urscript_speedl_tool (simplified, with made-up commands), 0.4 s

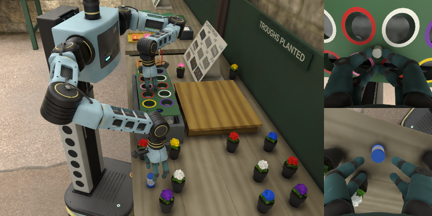R -4 788 691, 0 100 0, -39 0 92, 48, tips 19 -33 131, 19 32 131, -19 32 131, -19 -32 131. L -35 692 1126, 8 99 10, 17 9 -98, 11, tips 18 12 130, 19 -15 131, -19 -4 131, -19 6 131. Base. Camera 862, 1 59 81, 100 -2 0

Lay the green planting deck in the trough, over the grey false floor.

right: speedl(in_tool([0.000, -0.001, 0.000, 0.00, 0.00, 0.00]), a=5)
right: rq_move(144)
right: set_thumb([0.000, 0.000, 0.000])
right: set_index([0.000, 0.000, 0.000])
right: set_middle([0.000, 0.000, 0.000])
right: set_ring([0.000, 0.000, 0.000])
left: speedl(in_tool([-0.003, 0.002, 0.026, 0.00, 0.00, 0.00]), a=5)
left: rq_move(255)
left: set_thumb([0.000, 0.000, 0.000])
left: set_index([0.000, 0.000, 0.000])
left: set_middle([0.000, 0.000, 0.000])
left: set_ring([0.000, 0.000, 0.000])
set_base([0.000, 0.000, 0.000])
